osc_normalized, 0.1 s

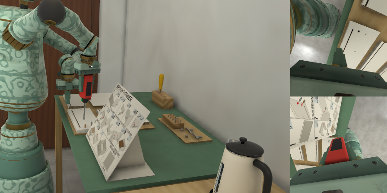R 329 -271 251, -6 4 -100, -85 -53 2, 42. L 251 0 102, 0 0 -100, 98 22 0, 0. Base. Camera 238 -1693 644, 24 93 -28, 97 -23 7

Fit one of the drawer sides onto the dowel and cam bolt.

[0.000, 0.000, 0.000, 0.000, 0.000, 0.000, 0.42, 0.000, 0.000, 0.000, 0.000, 0.000, 0.000, 1.00, 0.009, -0.065, -0.084]
